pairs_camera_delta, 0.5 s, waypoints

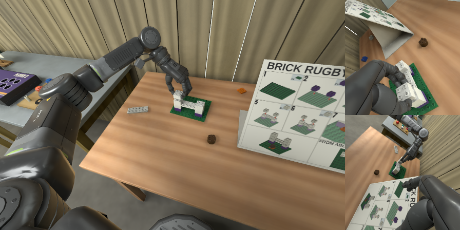R 409 -94 258, 8 64 76, -88 -31 36, 96, tips 15 -12 123, 24 106 124, 6 106 125, -10 40 66, -21 39 60. L 23 -89 601, 8 65 76, -91 -26 31, 26, tips 15 -28 124, 24 -68 125, 6 -69 125, -10 -43 56, -22 -42 51. Base. Camera 502, -8 -64 -76

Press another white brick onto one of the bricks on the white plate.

R: position x=+0 y=+0 z=+0 thumb thumb_x=+0 thumb_y=+1 thumb_z=+0 index index_x=+0 index_y=+0 index_z=+0 middle middle_x=+0 middle_y=-1 middle_z=+0 ring ring_x=+0 ring_y=+0 ring_z=-1 little little_x=-1 little_y=+0 little_z=-1 | L: position x=+0 y=+0 z=+1 rotation rx=+0.2 ry=-0.1 rz=+0.0 grip=-15 thumb thumb_x=+2 thumb_y=-17 thumb_z=-5 index index_x=-1 index_y=+8 index_z=-3 middle middle_x=+0 middle_y=+8 middle_z=-3 ring ring_x=+0 ring_y=+0 ring_z=+0 little little_x=+0 little_y=+0 little_z=+0 | base forward=+0 left=+0 turn_left=+0.0
